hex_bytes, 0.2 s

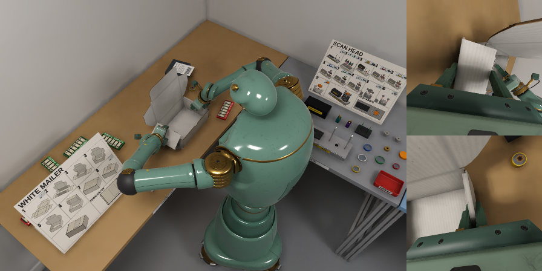R -47 1401 1219, -43 86 29, 55 -1 83, 9. L -190 1358 1002, 16 66 73, 39 -72 57, 72. Base. Camera 2301, 0 81 59, 100 0 0

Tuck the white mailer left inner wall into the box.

800800800800800800FFF7E886B8898E28378486E3800800800
